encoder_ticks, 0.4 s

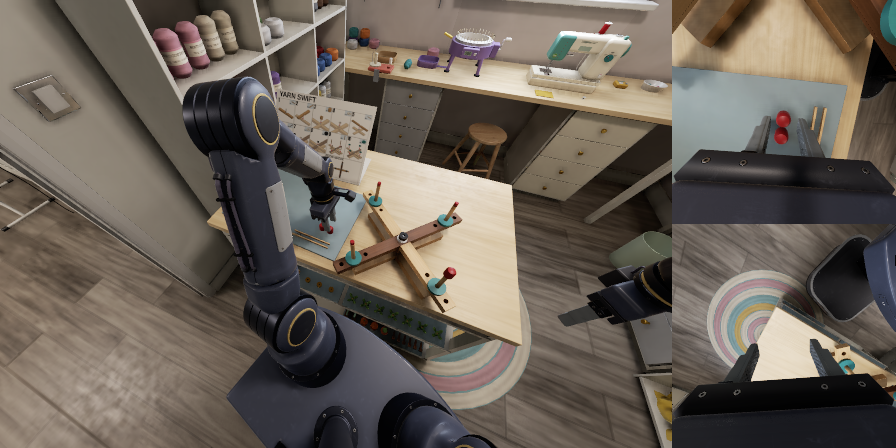R joints -3 8 2 99 -21 75 -40, 406 -261 233, 0 0 -100, -77 64 0, 70. L joints 4 19 -24 113 -4 42 80, 380 337 61, 3 -14 -99, -97 -22 0, 36. Torso joints 469. Base. Head 37 54. Camera 30 45 674, 47 36 -81, 61 -80 0
2018,2139,2068,3178,1808,2904,1594,70,2089,2268,1779,3338,2007,2523,2953,36,469,0,0,2048,2473,2658

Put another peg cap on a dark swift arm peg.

2018,2138,2068,3178,1808,2904,1594,70,2111,2318,1784,3346,2022,2467,2934,0,469,0,0,2048,2472,2658
